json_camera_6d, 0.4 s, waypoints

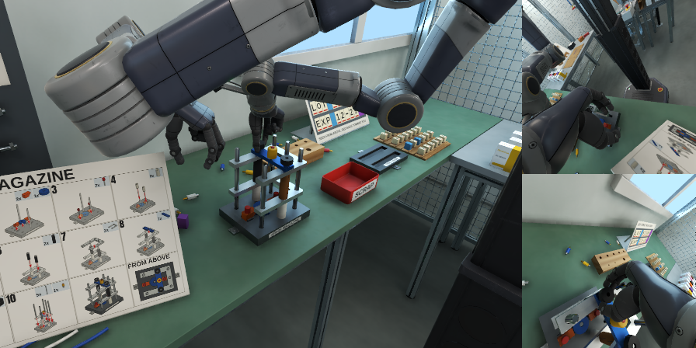R -5 -80 919, -6 86 51, 24 -48 84, 29, tips 14 23 124, 24 67 125, 6 68 125, -10 40 66, -21 39 59. L -130 -28 687, -5 85 52, -100 -8 5, 39, tips 15 -20 124, 24 -74 125, 6 -74 125, -10 -40 66, -22 -39 60. Base. Camera 608, 5 -85 -52
{"right": {"position": [-0.005, -0.080, 0.919], "rotation": [-0.968, -0.173, 0.180, 0.242, -0.482, 0.842], "gripper": 0.029, "thumb": [0.014, 0.023, 0.124], "index": [0.024, 0.067, 0.125], "middle": [0.006, 0.068, 0.125], "ring": [-0.010, 0.040, 0.066], "little": [-0.021, 0.039, 0.059]}, "left": {"position": [-0.130, -0.028, 0.687], "rotation": [-0.083, 0.514, -0.854, -0.995, -0.085, 0.046], "gripper": 0.039, "thumb": [0.015, -0.020, 0.124], "index": [0.024, -0.074, 0.125], "middle": [0.006, -0.074, 0.125], "ring": [-0.010, -0.040, 0.066], "little": [-0.022, -0.039, 0.060]}, "base": [0.000, 0.000, 0.000]}

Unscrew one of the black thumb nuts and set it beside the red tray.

{"right": {"position": [-0.004, -0.080, 0.919], "rotation": [-0.995, -0.086, 0.043, 0.081, -0.505, 0.859], "gripper": 0.007, "thumb": [0.019, 0.062, 0.110], "index": [0.021, 0.048, 0.119], "middle": [0.005, 0.050, 0.118], "ring": [-0.010, 0.040, 0.060], "little": [-0.021, 0.041, 0.055]}, "left": {"position": [-0.129, -0.029, 0.688], "rotation": [-0.083, 0.513, -0.854, -0.995, -0.085, 0.045], "gripper": 0.040, "thumb": [0.015, -0.020, 0.124], "index": [0.023, -0.074, 0.125], "middle": [0.006, -0.074, 0.125], "ring": [-0.010, -0.040, 0.066], "little": [-0.021, -0.039, 0.060]}, "base": [0.000, 0.000, 0.000]}
